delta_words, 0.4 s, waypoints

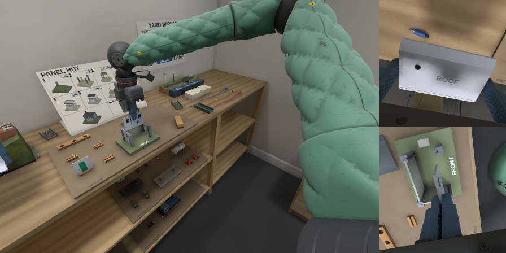R -213 327 551, -2 100 -3, 74 0 -67, 2. L -515 320 272, 13 99 -12, 68 0 73, 105. Camera 481, 0 56 83, 100 0 0

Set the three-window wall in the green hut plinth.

R right 13 down 6 away 5 tipaway 0 close 2 L left 1 tipaway 0 close 10
